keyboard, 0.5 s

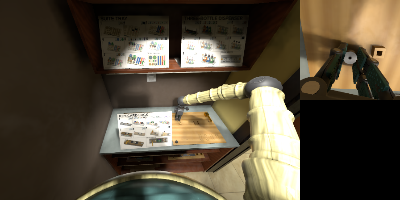R 284 810 658, 0 100 -1, -18 -1 -98, 23. Base. Camera 842, 0 65 76, 100 0 0

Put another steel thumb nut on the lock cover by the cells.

> a40 r37 w12 q21 x8
